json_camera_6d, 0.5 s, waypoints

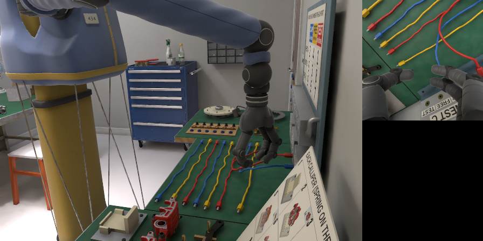R 222 125 875, 6 96 28, 82 -21 53, 35, tips 0 -30 159, 15 28 160, -15 28 161. Base. Camera 499, -5 -96 -29
{"arm": {"position": [0.222, 0.125, 0.875], "rotation": [-0.566, -0.201, 0.799, 0.822, -0.212, 0.529], "gripper": 0.035, "thumb": [0.000, -0.030, 0.159], "index": [0.015, 0.028, 0.160], "middle": [-0.015, 0.028, 0.161]}, "base": [0.000, 0.000, 0.000]}

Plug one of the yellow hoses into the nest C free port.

{"arm": {"position": [0.191, 0.166, 0.873], "rotation": [0.072, -0.296, 0.952, 0.996, -0.035, -0.086], "gripper": 0.035, "thumb": [0.000, -0.029, 0.159], "index": [0.015, 0.029, 0.160], "middle": [-0.015, 0.028, 0.160]}, "base": [0.000, 0.000, 0.000]}
